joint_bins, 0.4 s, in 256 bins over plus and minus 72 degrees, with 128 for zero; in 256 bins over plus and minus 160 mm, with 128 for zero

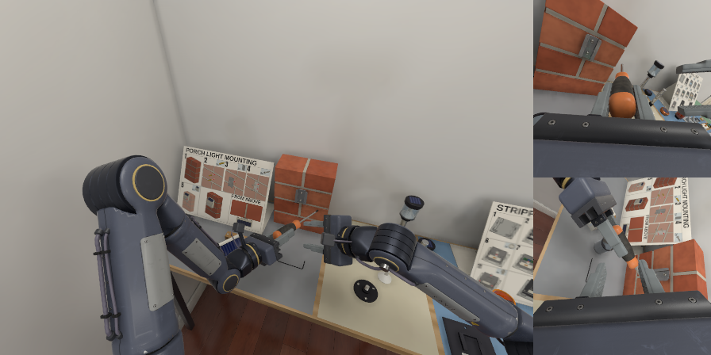R joints 32 79 98 113 82 -62 -39, 471 54 260, 39 71 -58, 68 20 71, 48. L joints 12 35 2 134 -39 -66 14, 504 125 209, 87 -49 -8, -41 -80 43, 29. Torso joints 518. Base. Camera 56 29 748, 76 27 -59, 33 -94 0

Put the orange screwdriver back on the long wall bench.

128 128 128 128 128 128 128 110 141 124 128 116 78 135 169 0 128 128 128 128
